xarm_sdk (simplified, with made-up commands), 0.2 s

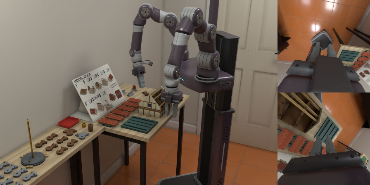R 309 -191 214, -7 44 -89, -9 89 45, 18. L 331 346 259, -3 -2 -100, 68 -73 -1, 28. Base. Camera 916 1660 948, -28 -88 -37, -95 30 0
right.set_servo_cartesian([309.3, -191.4, 213.5, 153.4, -1.3, -173.6])
right.set_gripper_position(161)
left.set_servo_cartesian([331.4, 345.5, 258.7, -179.6, 2.0, 43.2])
left.set_gripper_position(257)
base.move(0.0, 0.0, 0.0)

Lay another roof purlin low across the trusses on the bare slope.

right.set_servo_cartesian([278.4, -228.7, 206.8, 153.2, -7.6, -188.6])
